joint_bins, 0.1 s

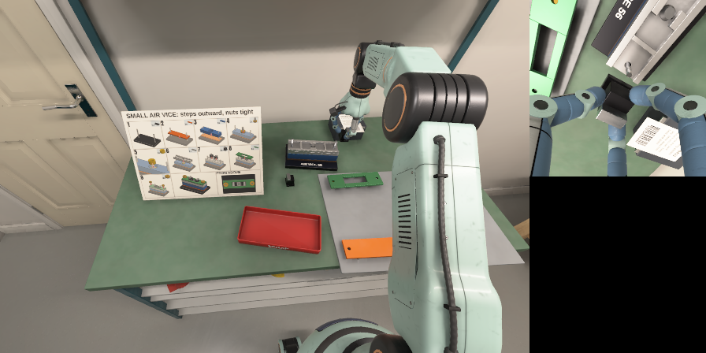R joints 12 50 55 1 70 -7, 642 -132 153, -1 0 -100, 100 -8 -1, 26, tips 0 -21 145, 19 10 146, -18 10 146. Torso joints 315. Base. Head -5 52. Camera 44 203 700, 61 -5 -79, -9 -100 0

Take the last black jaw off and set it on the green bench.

133 130 131 129 122 120 21 128 128 128 128 128 128 128 128 128 128 128 128 128 128 128
